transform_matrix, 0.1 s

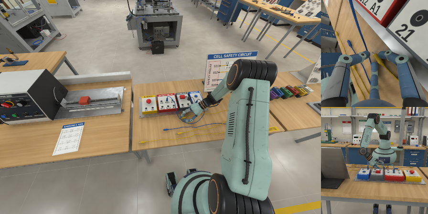R 423 -27 21, -8 73 -68, 8 -67 -74, 25, tips 0 -21 147, 17 10 146, -18 10 147. Base. Camera 44 200 715, 58 -8 -81, -14 -99 0
matrix: 0.994 0.081 -0.076 0.423 0.111 -0.671 0.733 -0.027 0.008 -0.737 -0.676 0.021; gripper: 0.025; thumb: 0.000 -0.021 0.147; index: 0.017 0.010 0.146; middle: -0.018 0.010 0.147
base: 0.000 0.000 0.000

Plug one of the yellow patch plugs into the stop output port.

matrix: 0.994 0.078 -0.076 0.424 0.109 -0.670 0.734 -0.027 0.006 -0.738 -0.675 0.014; gripper: 0.023; thumb: 0.000 -0.018 0.146; index: 0.015 0.009 0.146; middle: -0.015 0.009 0.146
